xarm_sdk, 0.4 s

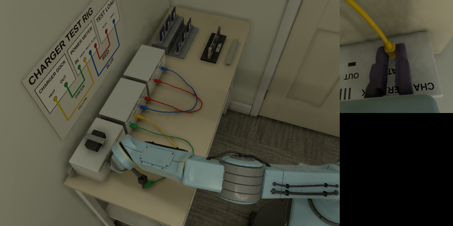R 775 160 48, 41 0 -91, -1 100 0, 11. Camera 427 465 967, 23 -52 -82, -93 -36 -3
arm.set_servo_cartesian([775.2, 159.7, 48.4, -180.0, 24.1, -179.7])
arm.set_gripper_position(126)

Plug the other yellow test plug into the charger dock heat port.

arm.set_servo_cartesian([785.1, 160.0, 48.9, -180.0, 24.2, -179.7])
arm.set_gripper_position(0)
